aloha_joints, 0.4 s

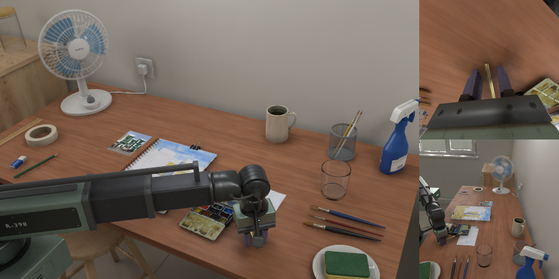R joints 55 113 113 0 -90 -95, 413 -511 13, 0 0 -100, -65 76 0, 31. Torso joints 476. Camera -287 -833 839, 71 44 -56, 49 -87 -6
[0.954, 0.113, 0.113, 0.001, -1.571, -1.656, 0.33, 0.476]

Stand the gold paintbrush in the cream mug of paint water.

[0.954, 0.113, 0.113, 0.001, -1.571, -1.656, 0.25, 0.476]
